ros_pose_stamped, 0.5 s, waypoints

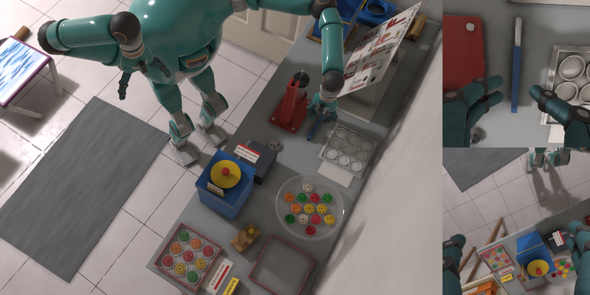R 336 -283 448, 0 0 -100, 0 100 0, 126, tips 0 -75 146, 12 74 147, -12 74 147. L 594 258 71, 0 0 -100, 92 40 0, 32, tips 0 25 145, 12 -24 147, -12 -24 147. Base. Camera 1050 -473 1440, -37 23 -90, 57 82 -2
right_pose: {position: {x: 0.3361, y: -0.2829, z: 0.4476}, orientation: {x: 0.001, y: 1.000, z: 0.000, w: 0.000}}
right_gripper: {position: 0.1261}
right_thumb: {thumb_x: 0.0000, thumb_y: -0.0749, thumb_z: 0.1456}
right_index: {index_x: 0.0115, index_y: 0.0736, index_z: 0.1467}
right_middle: {middle_x: -0.0115, middle_y: 0.0736, middle_z: 0.1467}
left_pose: {position: {x: 0.5943, y: 0.2580, z: 0.0708}, orientation: {x: 0.550, y: 0.835, z: 0.002, w: 0.001}}
left_gripper: {position: 0.0324}
left_thumb: {thumb_x: 0.0000, thumb_y: 0.0254, thumb_z: 0.1455}
left_index: {index_x: 0.0115, index_y: -0.0243, index_z: 0.1470}
left_middle: {middle_x: -0.0115, middle_y: -0.0239, middle_z: 0.1470}
base: {forward: 0.0000, left: 0.0000, turn_left: 0.000}

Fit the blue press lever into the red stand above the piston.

right_pose: {position: {x: 0.3363, y: -0.2831, z: 0.4476}, orientation: {x: 0.001, y: 1.000, z: 0.000, w: 0.000}}
left_pose: {position: {x: 0.5982, y: 0.2485, z: 0.0401}, orientation: {x: 0.549, y: 0.836, z: -0.003, w: 0.003}}
left_gripper: {position: 0.0242}
left_thumb: {thumb_x: 0.0000, thumb_y: 0.0202, thumb_z: 0.1445}
left_index: {index_x: 0.0115, index_y: -0.0190, index_z: 0.1460}
left_middle: {middle_x: -0.0115, middle_y: -0.0182, middle_z: 0.1461}
